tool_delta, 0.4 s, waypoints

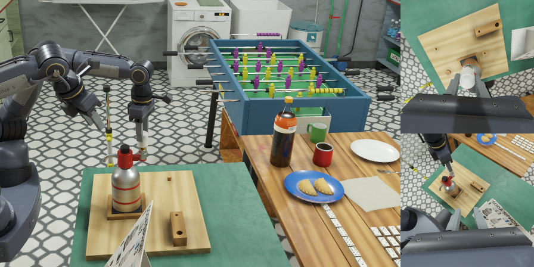R -257 552 1115, 32 87 39, 78 0 -63, 30. L -162 721 1377, 0 100 0, -27 0 -96, 34. Base. Camera 1041, 2 46 89, 100 -5 0

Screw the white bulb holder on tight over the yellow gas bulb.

R500500500 L500500509500500500466
